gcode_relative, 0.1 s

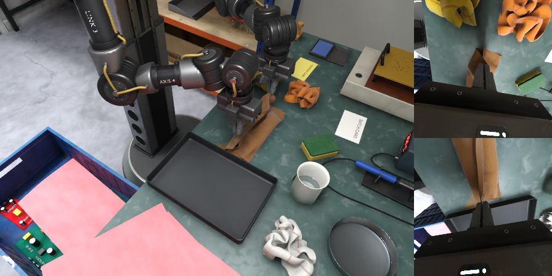R 411 -146 97, 6 0 -100, 100 0 6, 2. L 414 59 97, 6 5 -100, 100 0 6, 2. Base. Camera 637 -634 741, -35 51 -79, 83 56 0

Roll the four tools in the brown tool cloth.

T1 G91 G1 X-7.3 Y-0.1 Z-0.8 A0.0 B-0.5 C0.0 S2.9
T2 G91 G1 X-7.2 Y0.1 Z-0.8 A-0.2 B-0.7 C0.0 S2.9
